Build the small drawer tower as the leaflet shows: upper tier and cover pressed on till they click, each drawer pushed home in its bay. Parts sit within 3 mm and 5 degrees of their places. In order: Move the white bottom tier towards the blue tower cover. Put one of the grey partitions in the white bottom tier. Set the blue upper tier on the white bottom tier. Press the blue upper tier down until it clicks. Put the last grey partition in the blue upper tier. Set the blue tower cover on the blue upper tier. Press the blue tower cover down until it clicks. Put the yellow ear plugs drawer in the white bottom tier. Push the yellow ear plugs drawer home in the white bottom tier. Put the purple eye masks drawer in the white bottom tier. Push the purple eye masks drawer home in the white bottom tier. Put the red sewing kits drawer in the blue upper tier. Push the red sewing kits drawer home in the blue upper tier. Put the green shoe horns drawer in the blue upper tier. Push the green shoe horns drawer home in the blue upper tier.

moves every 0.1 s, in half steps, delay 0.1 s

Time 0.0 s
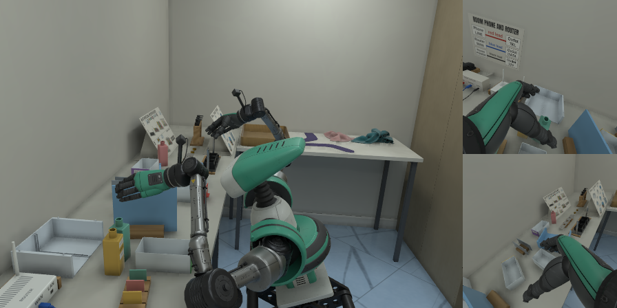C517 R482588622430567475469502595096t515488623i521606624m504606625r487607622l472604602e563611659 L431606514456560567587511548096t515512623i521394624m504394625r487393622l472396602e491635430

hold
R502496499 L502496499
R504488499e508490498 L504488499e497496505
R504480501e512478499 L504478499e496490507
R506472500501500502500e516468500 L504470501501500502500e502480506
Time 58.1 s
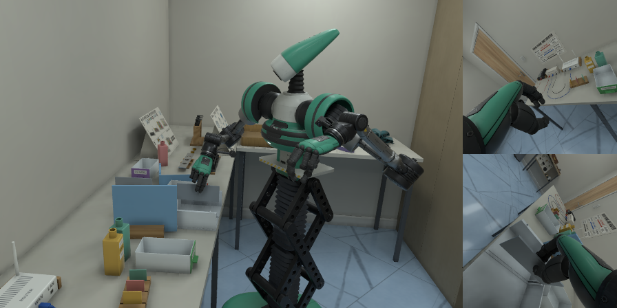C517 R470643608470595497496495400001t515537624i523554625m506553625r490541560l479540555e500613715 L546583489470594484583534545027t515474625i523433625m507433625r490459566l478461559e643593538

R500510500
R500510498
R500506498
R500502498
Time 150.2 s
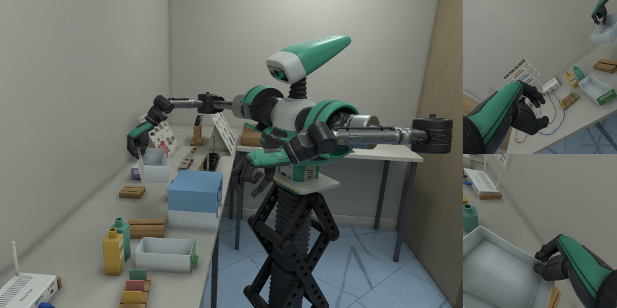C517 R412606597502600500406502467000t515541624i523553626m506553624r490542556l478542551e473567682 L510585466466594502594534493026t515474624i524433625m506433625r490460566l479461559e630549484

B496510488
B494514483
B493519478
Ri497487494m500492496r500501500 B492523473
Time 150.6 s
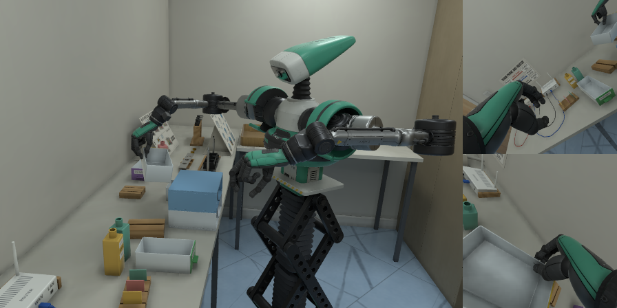C517 R418606600502600500404502472000t515541624i523553626m506553624r490542556l478542551e482567682 L509585465466594504593534488026t515474624i524433625m506433625r490460566l479461559e629549477

B490526469
B489530465
B488534461
B487536457
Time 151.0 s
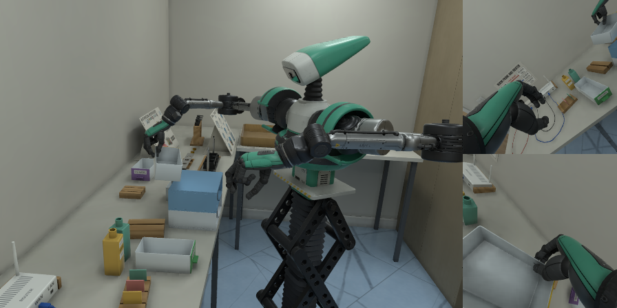C517 R429606606502600500402502482000t515541624i523553625m506554624r490543556l478542551e502567681 L506585462467594508591534479026t515474624i524433625m506433625r490460566l479461559e627549461

B487539454
B486542451
B485544449
B484545447
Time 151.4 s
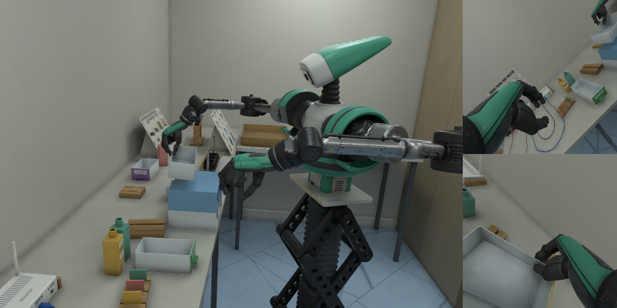C517 R447606612502600500400502496000t515541624i523553625m506554624r490543556l478542551e530567675 L502585458468594513587534465026t515474624i524433625m506433625r490460566l479461559e621549440

B484546445
B484547444
B484548444
B484548444
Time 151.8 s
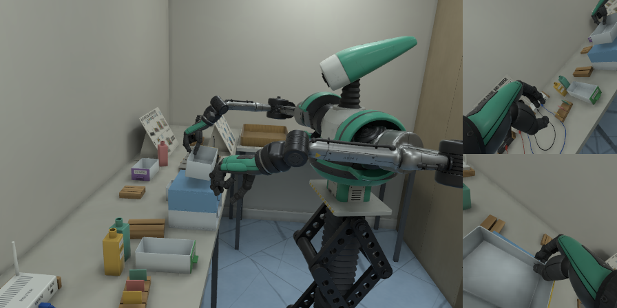C517 R471606617501600500401502515000t515541624i523553625m506554624r490543556l478542551e560567665 L496585455471594518579534450026t515474624i524433625m506433625r490460566l479461559e611549418

B484547444
B484547445
B484546447
B485544449
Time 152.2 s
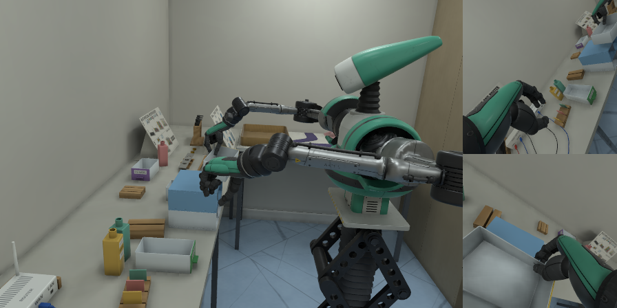C517 R489605616501600499404502529000t515541624i523553625m506554624r490543556l478542551e588567649 L490585453474594522571534439026t515474624i524433625m506433625r490460566l479461559e597549397

B486541451
R498500501 B486539454
B487537457
B488534460
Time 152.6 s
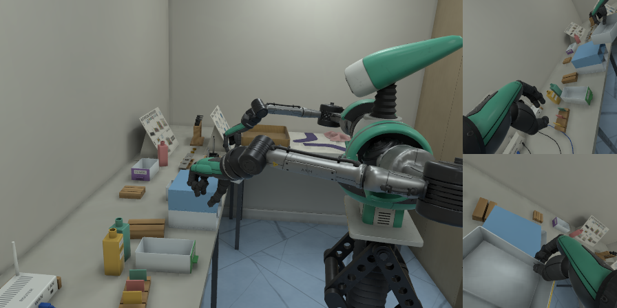C517 R506605614501600499409502542000t515541624i523553625m506554624r490543556l478542551e609567633 L485585452477594526562534429026t515474624i524433625m506433625r490460566l479461559e583549381

B489530464
B490527468
B491524472
B493519477
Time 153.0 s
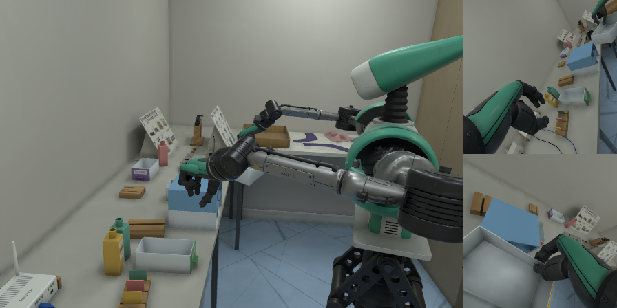C517 R520605610501600499415502552000t515541624i523553625m506554624r490543556l478542551e622567619 L481585452480594528554535423026t515474624i524433625m506433625r490460566l479461559e571549372

B494515482
B496511487
B498507492
hold
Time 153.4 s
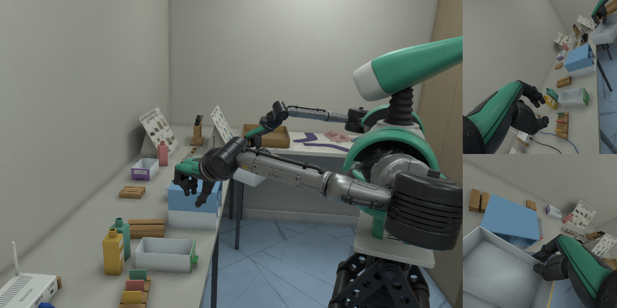C517 R523605609501600499416501555000t515541624i523553625m506554624r490543556l478542551e628567613 L479585452481594529551535421026t515474624i524433625m506433625r490460566l479461559e566549368

hold
hold
hold
hold
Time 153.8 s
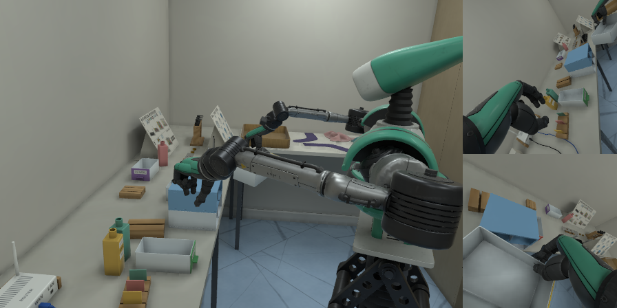C517 R523606609501600499416502555000t515541624i523553625m506554624r490543556l478542551e628567613 L479585452481594529551534421026t515474624i524433625m506433625r490460566l479461559e566549368

hold
hold
hold
R503500500
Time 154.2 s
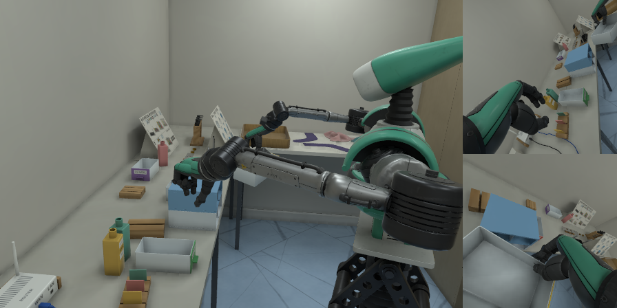C517 R523606609501600499416502555000t515541624i523553625m506554624r490543556l478542551e628567613 L479585452481594529551534421026t515474624i524433625m506433625r490460566l479461559e566549368

R515498496
R530498489
R548500479500502500500
R557504474499504498500
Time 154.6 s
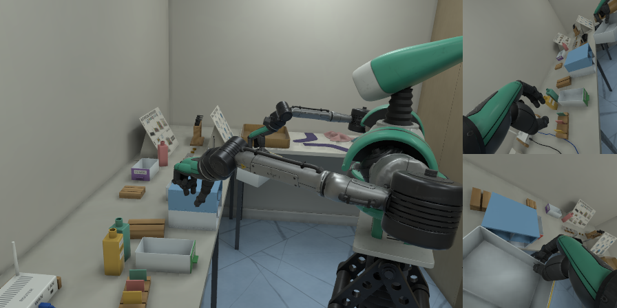C517 R529606607501600499417501555000t515541624i523553625m506553624r490543556l478542551e633566613 L479585452481594529551534421026t515474624i524433625m506433625r490460566l479461559e566549368

R544518482497512500500
R522534492494520499500
R503552500493528498500
R489564506495532497500
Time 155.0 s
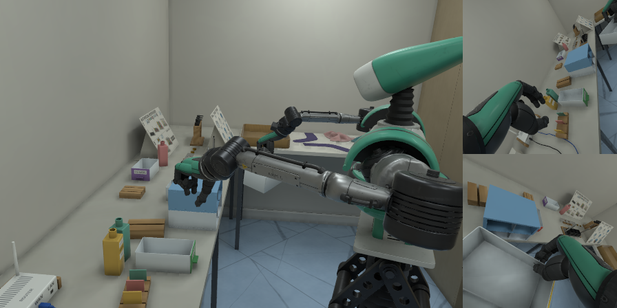C517 R535613604501600496425503566000t515541624i523553625m506554624r490543556l478542551e637566613 L480585452481594529551535421026t515474624i524433625m506433625r490460566l479461559e566549368

R488572504494534499500
R493574504496534501500
R497574503496534501500
R498572501496534501500m499493497
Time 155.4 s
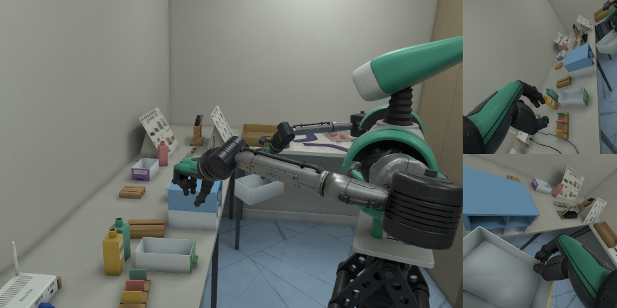C517 R533631605499600491447507585000t515541624i523553625m506554624r490543556l478542551e630572613 L479585452481594529551534421026t515474624i524433625m506433625r490460566l479461559e566549368

R498574501496536501500e472520497
R498574501494536502500e469524494
R498572501494534502500e474528493
R501572502496532501500
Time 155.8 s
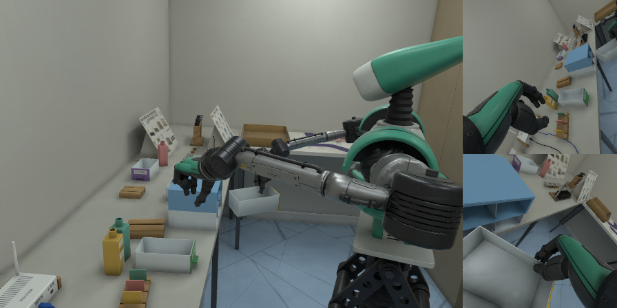C517 R532645605496599488468510594000t515541624i523553625m505554624r490543556l478542551e624578611 L479585452481594529551534421026t515474624i524433625m506433625r490460566l479461559e566549368

R501568502497532503500
R503564500497530503500
R503550500497524503500
R502534499497516503500
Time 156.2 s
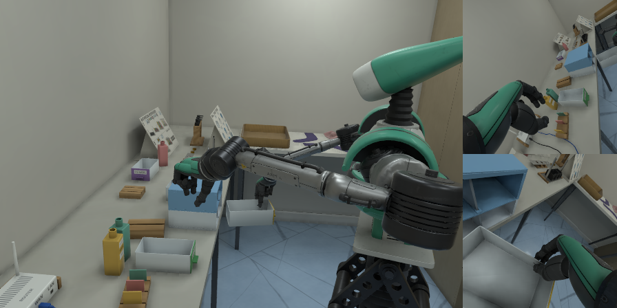C517 R532659605492599487489512599000t515541624i523553625m505554624r490543556l478542551e619584609 L479585452481594529551534421026t515474624i524433625m506433625r490460566l479461559e566549368

R500516500500508503500
R500504500
R500500500500502500500
hold
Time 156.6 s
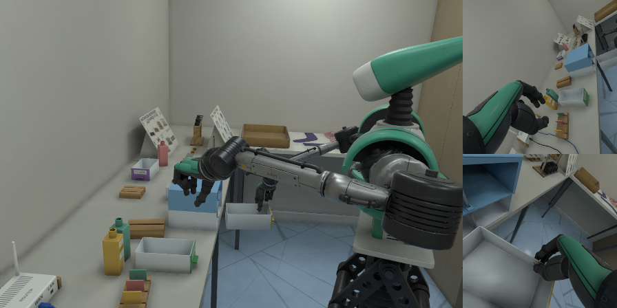C517 R532661605490599487493512599000t515541624i523553625m505554624r490543556l478542551e618585609 L479585452481594529551534421026t515474624i524433625m506433625r490460566l479461559e566549368

hold
R497498500
R492498499497500500500
R485498497496502501500
